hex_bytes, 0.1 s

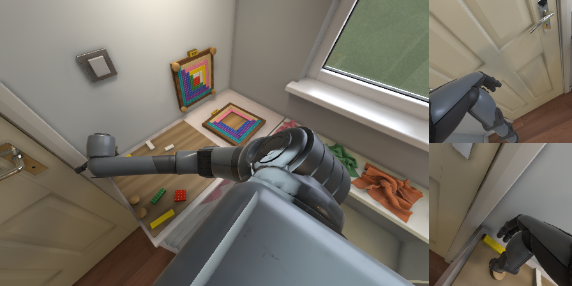R -436 586 368, 1 100 0, -72 1 70, 49, tips 17 14 124, 26 79 125, 6 79 124, -13 40 67. L -643 403 -155, 0 100 0, 77 0 -64, 96, tips 17 13 122, 29 -106 123, 6 -107 125, -18 -107 121. Base. Head -50 51. Camera 639, 0 78 63, 100 0 0

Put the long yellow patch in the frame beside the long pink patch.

8078168208008008007DA800800800800800800800800800800800800800800800800800800000800800800800800800800800800800800800800800800800800
